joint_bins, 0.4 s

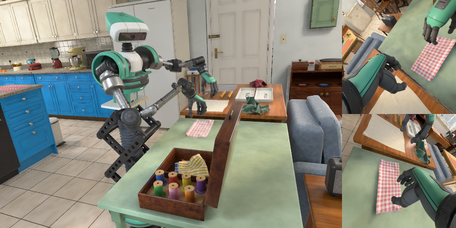R joints 36 22 -37 109 51 -85 -13, 435 -9 111, -7 -3 -100, 44 90 -6, 48, tips 15 15 124, 21 78 126, 4 78 125, -13 79 121, -28 81 110. L joints 52 65 -46 120 67 -72 23, 462 203 175, -12 1 -99, -89 43 12, 48, tips 15 -16 124, 21 -78 125, 4 -78 125, -13 -79 122, -27 -80 109. Torso joints 269. Base. Camera 812 -1269 564, -37 87 -32, 93 36 -9

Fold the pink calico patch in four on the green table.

147 117 121 96 156 128 70 128 128 128 128 128 128 128 128 128 128 128 128 128 128 128 128 134 126 135 110 136 137 99 127 128 128 128 128 128 128 128 128 128 128 128 128 128 128 128 128 128 128 128
